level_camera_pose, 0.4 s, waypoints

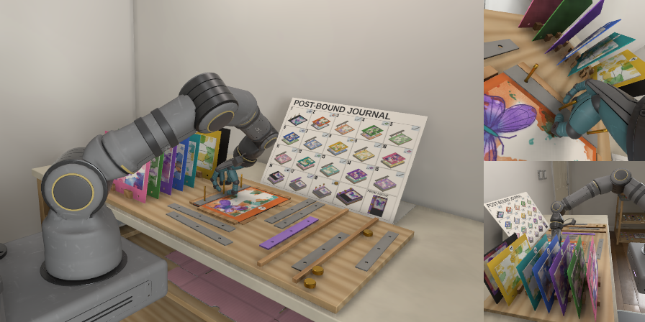R -29 401 1055, -2 100 -3, -74 0 68, 12, tips 14 21 92, 16 58 92, 4 34 54. Base. Camera 1254, 1 28 96, 100 -5 0
R493600514498600497426500568012t500500500i500500500m500500500 B500500500

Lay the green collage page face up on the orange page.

R493600514498600497426500568016t500497500i499502500m501502507
